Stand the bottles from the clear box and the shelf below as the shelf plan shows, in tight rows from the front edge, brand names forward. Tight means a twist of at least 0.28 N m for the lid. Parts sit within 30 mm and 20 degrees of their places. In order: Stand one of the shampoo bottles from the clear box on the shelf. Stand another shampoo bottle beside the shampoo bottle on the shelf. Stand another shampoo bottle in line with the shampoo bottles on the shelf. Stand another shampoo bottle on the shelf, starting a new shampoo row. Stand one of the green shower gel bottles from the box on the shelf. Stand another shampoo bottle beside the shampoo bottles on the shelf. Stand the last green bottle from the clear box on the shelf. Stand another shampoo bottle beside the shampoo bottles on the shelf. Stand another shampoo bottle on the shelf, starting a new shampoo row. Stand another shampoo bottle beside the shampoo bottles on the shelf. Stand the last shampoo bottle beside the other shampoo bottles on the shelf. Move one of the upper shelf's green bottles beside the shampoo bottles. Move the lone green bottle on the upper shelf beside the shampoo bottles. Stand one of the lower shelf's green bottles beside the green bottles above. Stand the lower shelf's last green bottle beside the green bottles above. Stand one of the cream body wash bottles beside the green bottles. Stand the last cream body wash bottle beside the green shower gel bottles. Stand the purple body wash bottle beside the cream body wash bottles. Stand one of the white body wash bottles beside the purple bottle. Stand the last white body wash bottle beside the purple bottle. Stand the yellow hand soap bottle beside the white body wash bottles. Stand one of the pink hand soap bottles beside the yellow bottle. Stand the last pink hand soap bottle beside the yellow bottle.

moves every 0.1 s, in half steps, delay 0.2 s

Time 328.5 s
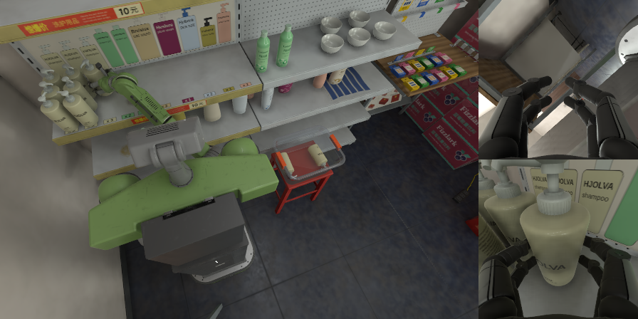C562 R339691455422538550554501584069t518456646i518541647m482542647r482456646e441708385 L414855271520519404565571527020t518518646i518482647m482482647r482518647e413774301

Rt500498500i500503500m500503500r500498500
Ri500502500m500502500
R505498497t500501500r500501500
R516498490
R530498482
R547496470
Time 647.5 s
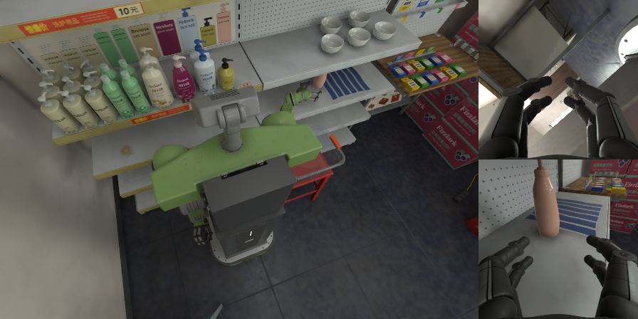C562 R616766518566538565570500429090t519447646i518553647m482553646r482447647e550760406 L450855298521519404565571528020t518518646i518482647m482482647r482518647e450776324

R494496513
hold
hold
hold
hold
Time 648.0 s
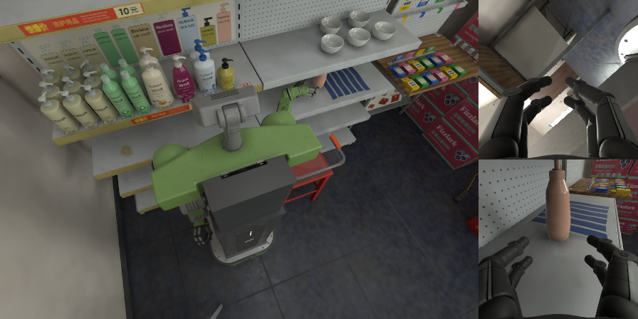C562 R615765523566537565570500429090t519447646i518553647m482553646r482447647e551759411 L450855298521519404565571528020t518518646i518482647m482482647r482518647e450776324

R515500519500506500500
R530502539500510500500
R542504553500512500500
R552506556499510502500
R557502553
R557502547
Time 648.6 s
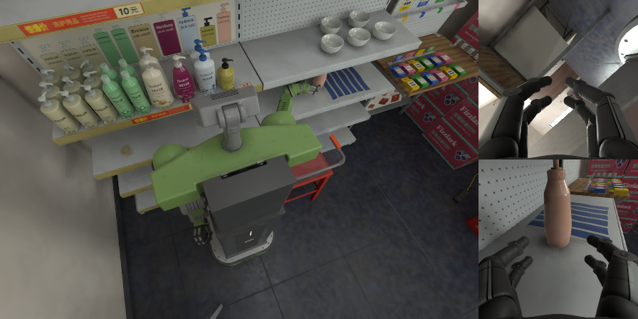C562 R622767532570538560565500424090t519447646i518553647m482553646r482447647e555751423 L450855298521519404565571528020t518518646i518482647m482482647r482518647e450776324

R551502539
R542500534
R532500525
R522500515
R510498507
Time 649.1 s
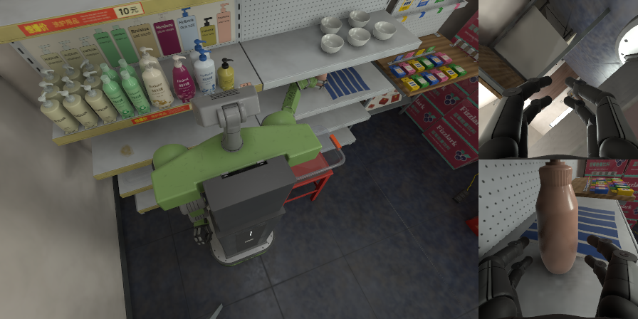C562 R635768543571538559564500423090t519447646i518553647m482553646r482447647e563739435 L450855298521519404565571528020t518518646i518482647m482482647r482518647e450776324

hold
hold
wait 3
R497496497
hold
hold
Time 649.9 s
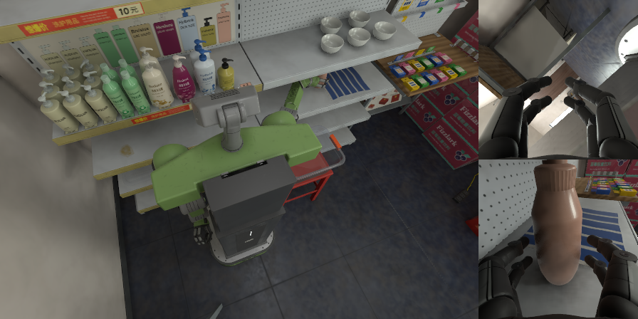C562 R637768545571538559564500423090t519447646i518553647m482553646r482447647e564737436 L450855298521519404565571528020t518518646i518482647m482482647r482518647e450776324

hold
Rt500507500i500495500m500494500r500504500
hold
Ri500495500m500494500r500504500
Rt500501500i500495500m500494500r500504500
Ri500495500m500494500r500504500
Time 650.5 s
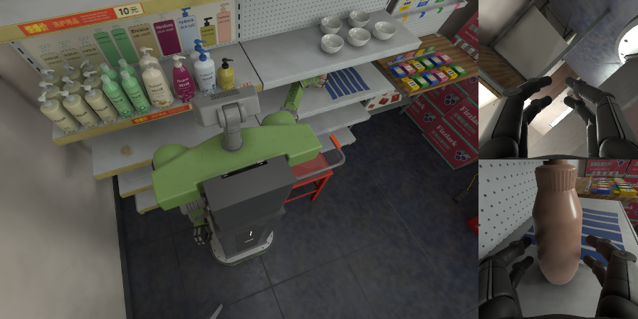C562 R637768545571538560564500423081t519453646i518549647m482548646r482450647e564737436 L450855298521519404565571528020t518518646i518482647m482482647r482518647e450776324

Rt500501500i500495500m500495500r500504500
Rt500502500i500495500m500495500r500505500
Rt500503500i500495500m500500501r500505500
Rt500504500i500495500m500501500r500505500
Rt500505500i500495500m500501500r500500499
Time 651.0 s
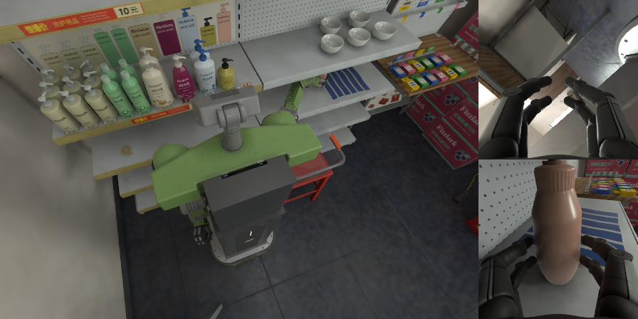C562 R637768545571538559564500423072t519455646i518543647m482542646r482456647e564737436 L450855298521519404565571528020t518518646i518482647m482482647r482518647e450776324

Rt500505500i500495500r500499500
Rt500505500i500500499
Rt500501500i500498500m500498500r500502500
Rt500510499i500485498m500484499r500516499
Rt500519496i500470493m500471494r500530494
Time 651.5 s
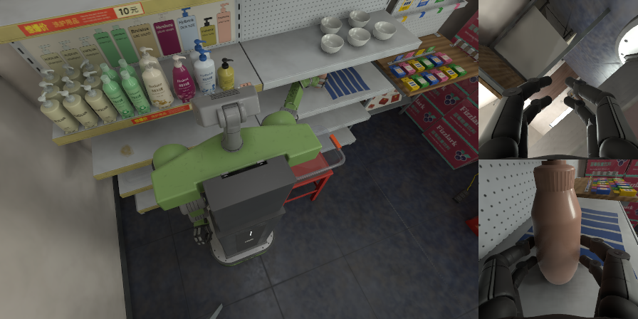C562 R637768545571538560564500423064t519460647i518540646m482544647r482456647e564737436 L450855298521519404565571528020t518518646i518482647m482482647r482518647e450776324

Rt500526493i500462488m500463490r500537490
Rt500525494i500464489
Rm500465491
Ri500464489
hold
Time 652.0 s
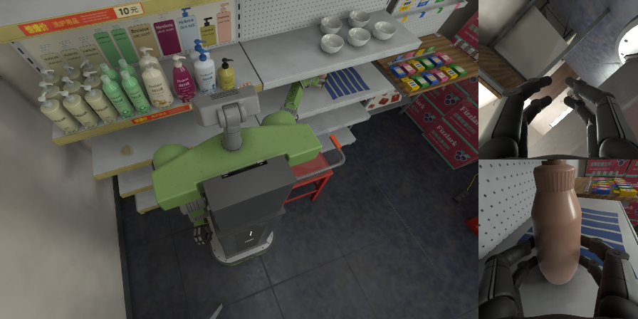C562 R637768545571538559564500423060t519462646i518538646m482540646r482459646e564737436 L450855298521519404565571528020t518518646i518482647m482482647r482518647e450776324

hold
R497488495
R497478491501502498500
R492472470
R485472447503500499500
R478480422
R475482411
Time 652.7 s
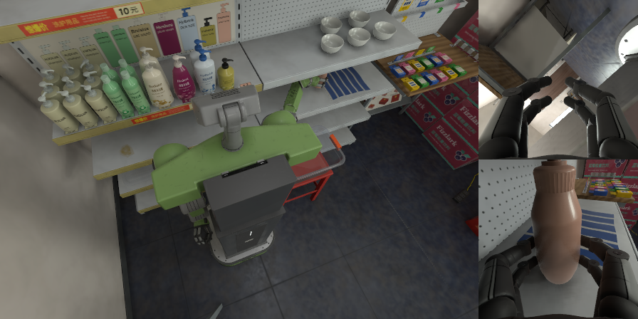C562 R635765540571538559564500423060t519462646i518537646m482540646r482459646e562743431 L450855298521519404565571528020t518518646i518482647m482482647r482518647e450776324

R474488402
R473492397
R474492396
R474490396
R472490395
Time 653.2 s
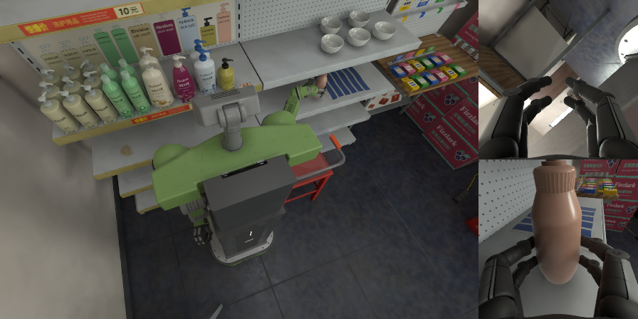C562 R628764515571538559564500423060t519462646i518537646m482540646r482459646e554758408 L450855298521519404565571528020t518518646i518482647m482482647r482518647e450776324

R472492395
R474492396
R478484401
R493458422504498501500
R509424444507492504500
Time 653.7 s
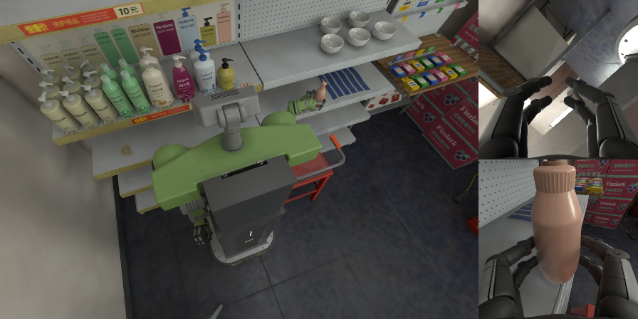C562 R621763488571538559564500423060t519462646i518537646m482540646r482459646e545765386 L450855298521519404565571528020t518518646i518482647m482482647r482518647e450776324

R521394465507486504500
R526376477508478502500
R522372484506472500500
R514378488503468499500
R507388490497464495500
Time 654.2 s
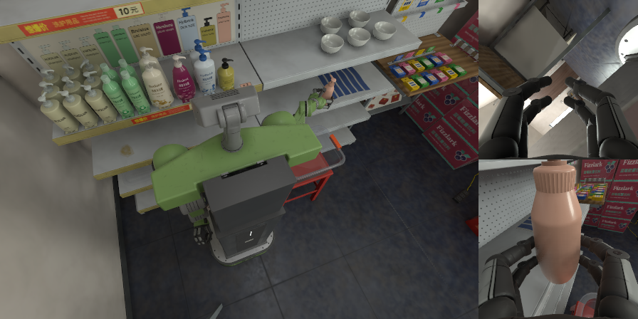C562 R625738480559537572575506435060t519462646i518537646m482540646r482459646e549759385 L450855298521519404565571528020t518518646i518482647m482482647r482518647e450776324

R502394488494458492500
R495400488493456489500
R492404487491454489500
R484408485491450489500
R476408482492448487500
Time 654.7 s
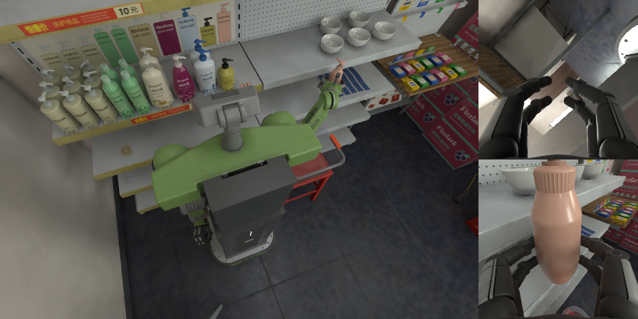C562 R625712478532538587594497467060t519462646i518537646m482540646r482459646e565745391 L450855298521519404565571528020t518518646i518482647m482482647r482518647e450776324

R466410483491446489500
R452412485492444491500e558416514
R433416492495440496500
R416422501497438501500
R396430510500438508500
